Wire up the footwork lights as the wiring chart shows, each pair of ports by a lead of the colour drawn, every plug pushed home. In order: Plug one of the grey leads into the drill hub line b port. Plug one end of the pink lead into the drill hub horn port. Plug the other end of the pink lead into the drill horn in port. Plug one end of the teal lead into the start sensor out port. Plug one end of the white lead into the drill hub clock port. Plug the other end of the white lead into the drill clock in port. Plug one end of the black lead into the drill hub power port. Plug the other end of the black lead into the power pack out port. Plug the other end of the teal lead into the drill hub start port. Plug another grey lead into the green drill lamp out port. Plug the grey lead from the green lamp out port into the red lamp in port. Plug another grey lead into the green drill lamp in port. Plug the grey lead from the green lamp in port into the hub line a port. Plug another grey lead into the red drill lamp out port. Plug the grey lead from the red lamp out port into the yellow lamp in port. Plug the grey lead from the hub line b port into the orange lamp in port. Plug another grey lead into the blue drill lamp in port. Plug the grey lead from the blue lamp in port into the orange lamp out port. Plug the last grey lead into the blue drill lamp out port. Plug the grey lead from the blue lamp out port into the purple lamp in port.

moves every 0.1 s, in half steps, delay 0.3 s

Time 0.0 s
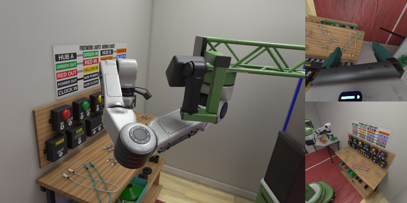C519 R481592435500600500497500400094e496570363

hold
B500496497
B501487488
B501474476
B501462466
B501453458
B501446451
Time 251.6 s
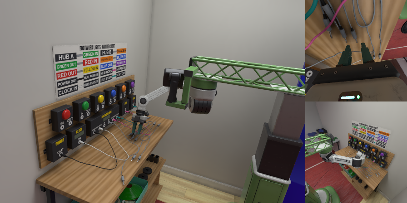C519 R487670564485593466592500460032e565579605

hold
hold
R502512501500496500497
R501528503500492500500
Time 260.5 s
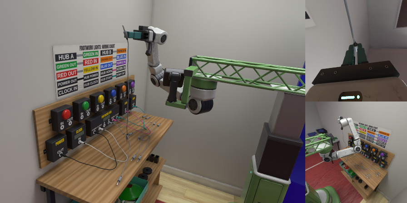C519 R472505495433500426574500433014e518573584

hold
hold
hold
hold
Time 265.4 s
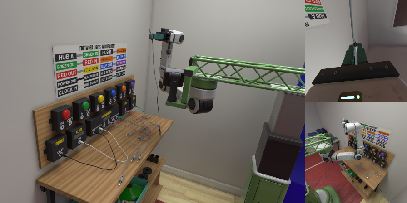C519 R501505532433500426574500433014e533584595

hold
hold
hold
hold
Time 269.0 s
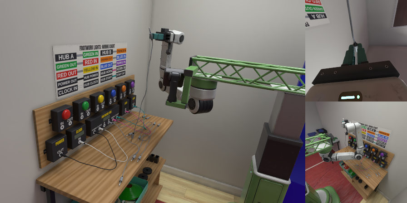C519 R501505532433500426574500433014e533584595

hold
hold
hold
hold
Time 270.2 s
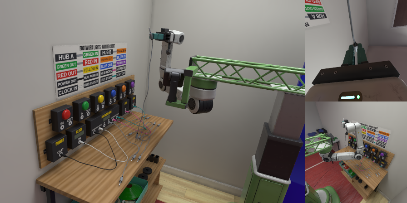C519 R501505532433500426574500433014e533584595

hold
hold
hold
hold
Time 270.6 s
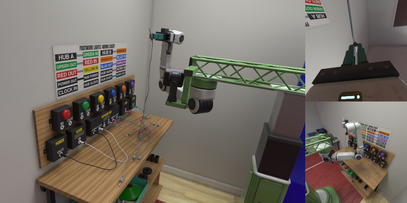C519 R501505532433500426574500433014e533584595

hold
hold
hold
hold
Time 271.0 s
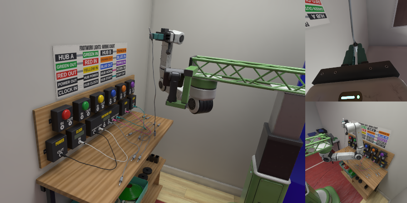C519 R501505532433500426574500433014e533584595

hold
hold
hold
hold
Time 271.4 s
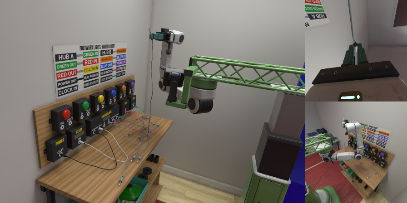C519 R501505532433500426574500433014e533584595

hold
hold
hold
hold
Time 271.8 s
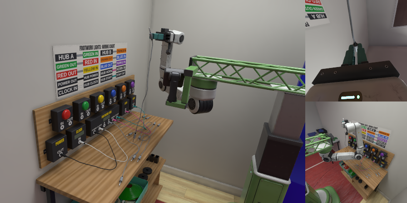C519 R501505532433500426574500433014e533584595

hold
hold
hold
hold
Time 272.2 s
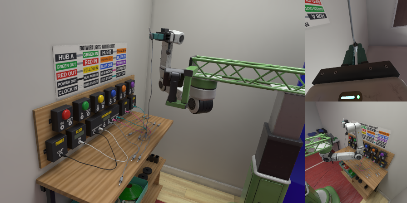C519 R501505532433500426574500433014e533584595

hold
hold
hold
hold
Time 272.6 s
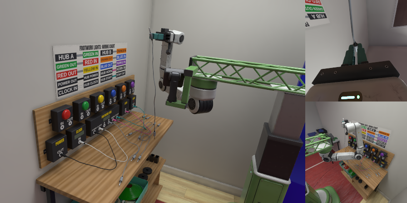C519 R501505532433500426574500433014e533584595

hold
hold
hold
hold
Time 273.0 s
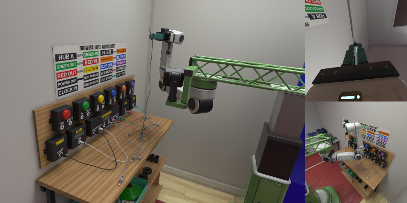C519 R501505532433500426574500433014e533584595

hold
hold
hold
hold
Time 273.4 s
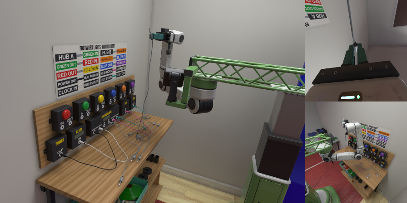C519 R501505532433500426574500433014e533584595

hold
hold
hold
hold
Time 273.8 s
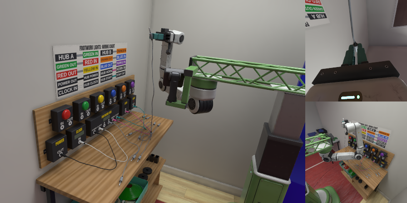C519 R501505532433500426574500433014e533584595

hold
hold
hold
hold
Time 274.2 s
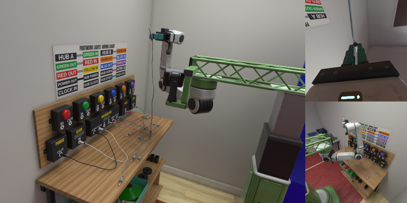C519 R501505532433500426574500433014e533584595

hold
hold
hold
hold
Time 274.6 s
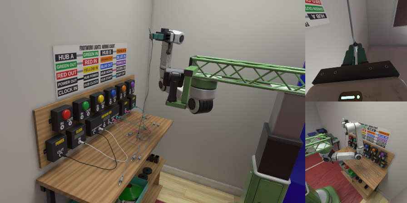C519 R501505532433500426574500433014e533584595

hold
hold
hold
hold
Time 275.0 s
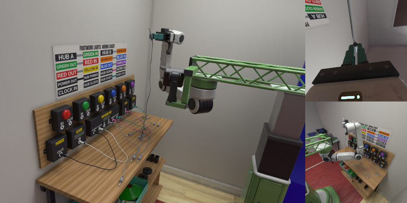C519 R501505532433500426574500433014e533584595

hold
hold
hold
hold
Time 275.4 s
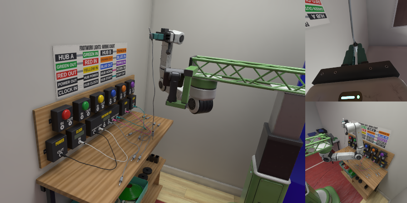C519 R501505532433500426574500433014e533584595

hold
hold
hold
hold
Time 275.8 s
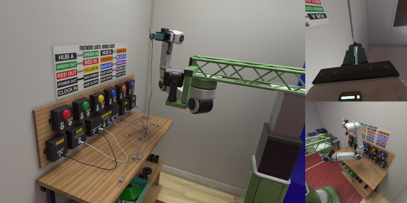C519 R501505532433500426574500433014e533584595

R492500485500502500500
R479502465500506500500
R462504435500510500500
R448506415499516502500
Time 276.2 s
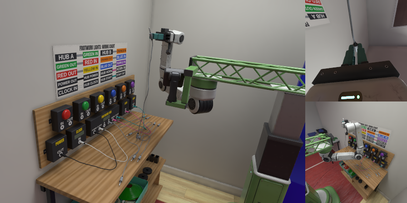C519 R501505532433500426574500433014e533584595

R440506398499518502500
R436508394500520500500e471446477
R435508391500520500500e466434468
R433510390500520500500e467426462
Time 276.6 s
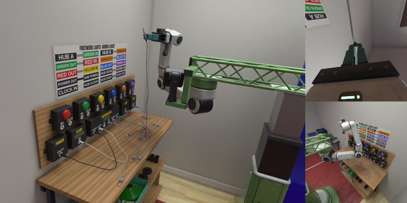C519 R493506520428500431569500428014e531581594

R435508391500520500500e464420454
R435508391500522500500e462412441
R435508391499522502500e458414431
R435508391499520502500e457418419
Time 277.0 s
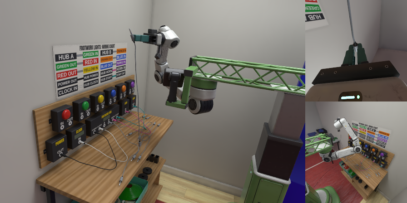C519 R478508495418501443557500418014e524568588

R435508391500520500500e444430400
R437508392500520500500e418466376
R436510394498520499500e416486366
R439516402498520499500e429496372
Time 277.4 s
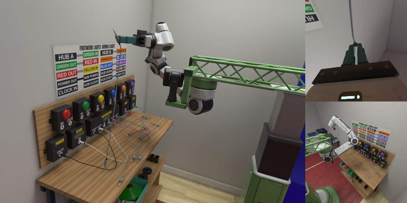C519 R464510472411500455545500411014e516551574

R455532423500518500500e445512402
R471552450500512500500e462522437
R485576484501508498500e477534484
R497594510503504495500e488540516
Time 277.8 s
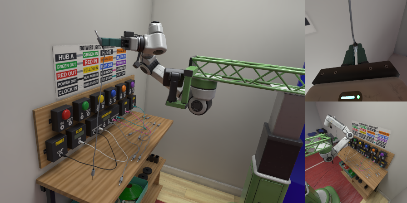C519 R451513451405500468532500405014e500546548

R500610531504504482500
R498620546509508469500e505526536
R495628557511512454500e506522534
R495634566512516443500e501530530
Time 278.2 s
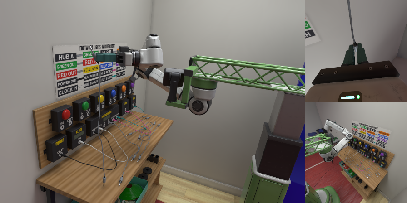C519 R449530449404503473527500404014e495552542

R495638571512516439500e496546527
R498638572512516439500e499544529
R498636572510516438500e509528536
R501632572507516439500e513524537
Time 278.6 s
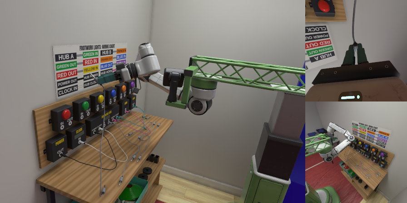C519 R448557461409537483518500402014e495559549

R504624575503520444500e518520542
R506614583499524451500e519526543
R511594596499530462500e527526551
R515580607498534472500e537522560
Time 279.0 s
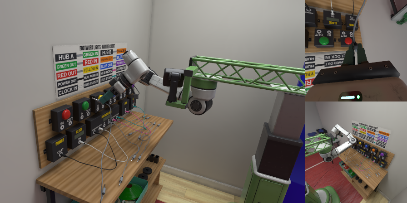C519 R448585476432573495507500400014e496566556

R514568613498538481500e551498565
R509562611498538486500
R483554599499532488500
R455552580499522493500
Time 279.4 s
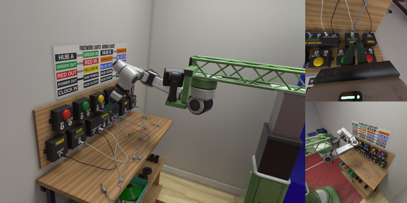C519 R450605497452588507484499401014e502571567

R428546561499512497500
R418540545
R423532530
R440524522
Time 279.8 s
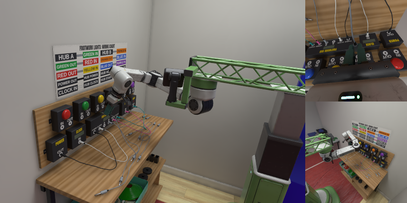C519 R446615514461591514466500406014e510574577

R463512513
R480504506
R492500503
R497500501
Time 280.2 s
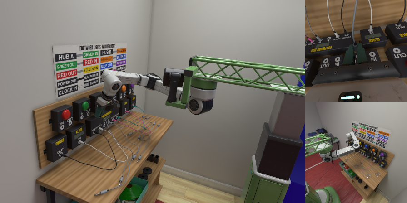C519 R431623522462591515464500407014e507579575

hold
hold
hold
hold
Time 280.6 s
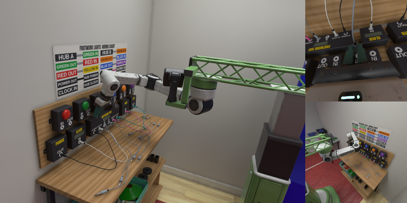C519 R428624523461591515464500407014e507579575

R500498500
R497498501
R495498502
R492498503
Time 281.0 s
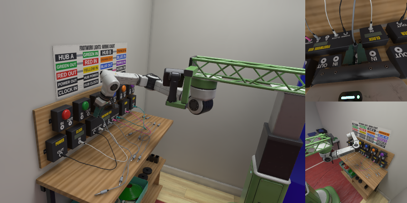C519 R428624523461591515464500407014e507579575

R489498504
R487498505
R487500505
R484500506
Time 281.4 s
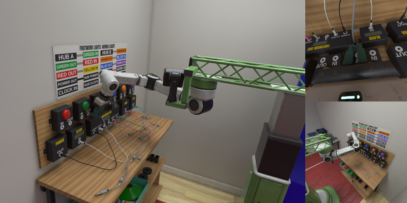C519 R427623523461591515464500407014e506579574

R483500507
R481498507
R479498507500500500500
R475498510e491510491
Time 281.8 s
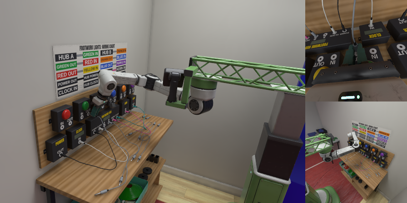C519 R424623525461591515464500407014e506579573

R475498510e491510491
R473500509e493502492
R476500508e497500496
hold
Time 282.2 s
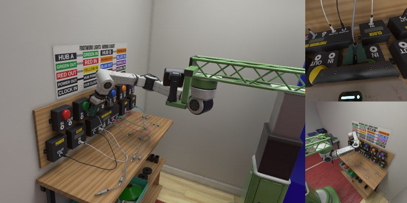C519 R421623526463592514464500407014e504580572

hold
hold
R492500503502500505517
R497500501
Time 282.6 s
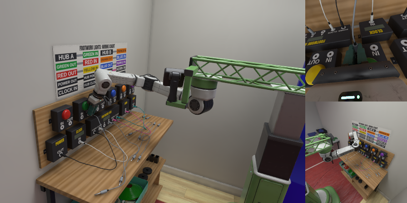C519 R419623527464592515464500407014e503580570

hold
R497500501
hold
hold
hold
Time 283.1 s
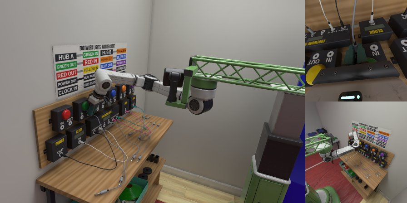C519 R418623527462591515464500407018e503580571

hold
hold
R508490497
R517480493
R534466485
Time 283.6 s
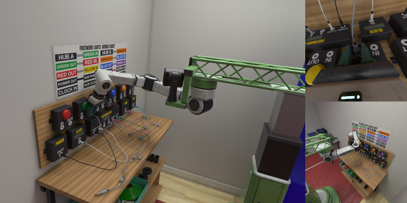C519 R418623527462591515464500407031e503580571

R552458479
R576456468
R590466457500496500500
R585492439500488500500e509496509
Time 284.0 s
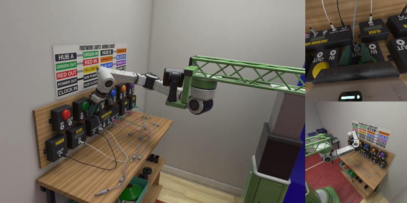C519 R422620525462591515464500407031e505578572

R569520422498480499500e492516494
R548550405499472497500e476528480
R533570396501466498500e466536468
R525578392500462500500e463546462
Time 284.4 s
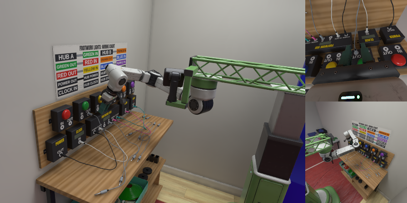C519 R440614514460591513469500405031e508573575

R525580392500460500500e463550458
R525578392500462500500e462550450
R524580390498462499500
R524578390498462499500
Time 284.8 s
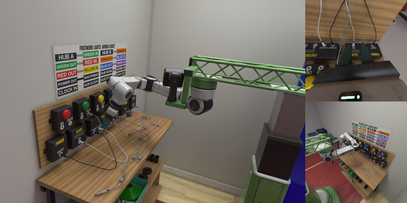C519 R447628493458591503493500400031e502581569

R525578392500460500500
R527578393499460502500
R526578395499462502500
R525576399500464500500e479552434
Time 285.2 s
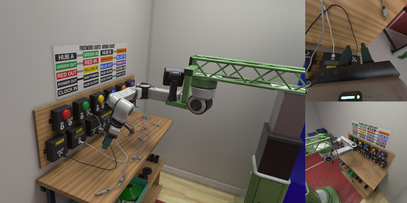C519 R452645470459591492521500402031e494591558

R524570405498466499500
R517552428498474499500
R512532452499482502500
R504516478
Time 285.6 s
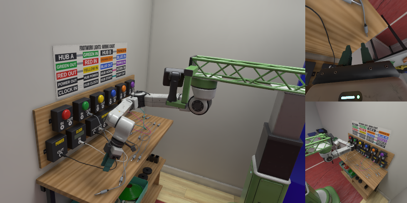C519 R458662448463591481547501412031e489600543

hold
hold
R502498501
hold
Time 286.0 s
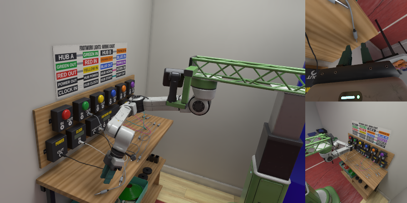C519 R459668440465591477556500417031e487605535

hold
hold
hold
R499498502
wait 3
R501512498
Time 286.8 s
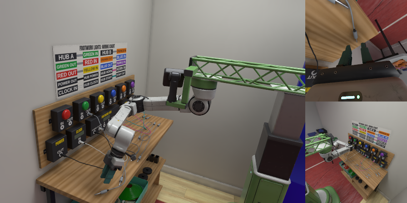C519 R460668440465591476556500417031e487605536

R501528498
R501548498500502500500
R499558497
R499556497500502500500
R501546498500502500470
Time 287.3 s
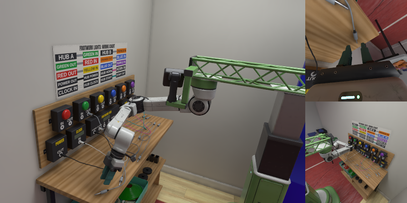C519 R460671440465591477556500417031e487607535

R500530500e507524499
R500516500
R500504500
hold
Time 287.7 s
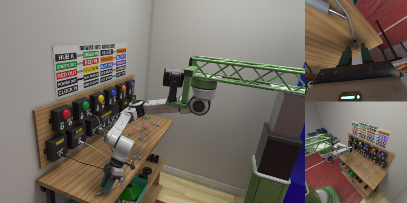C519 R459682439464591477555500416031e488612534

hold
hold
hold
hold
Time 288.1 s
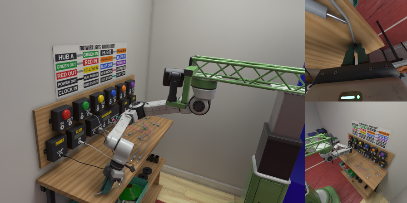C519 R459684439464591477554500416014e489614533

hold
R500486500
R500470500
R498444504500502500500
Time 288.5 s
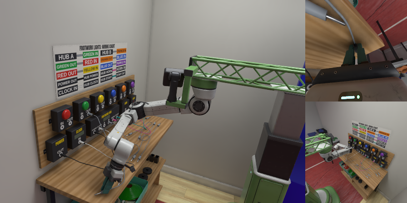C519 R459684439464591477554500416014e489614533

R495424506500506500500
R483406516500516500500
R472400526500528500500e491446509
R459394538501542498500e493448510
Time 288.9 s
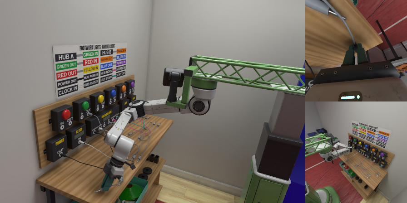C519 R459680439464591477554500416014e488611534

R453394546501550498500
R451392552500552500500
R451394552500552500500
R451394552500554500500
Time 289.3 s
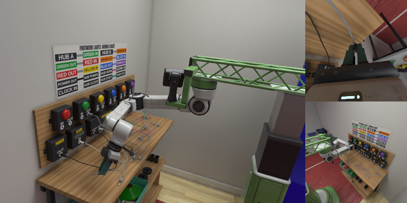C519 R455661444461591482541500409014e486600536

R451394550502552501500
R450400549502550501500e500442487
R443414548500546500500e501452485
R433448547500534500500e500470487
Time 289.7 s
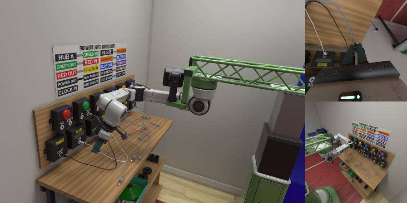C519 R443635455458591500500499400013e485586536

R420480546500522500500e497490488
R414510541500510500500
R414526536
R429530528
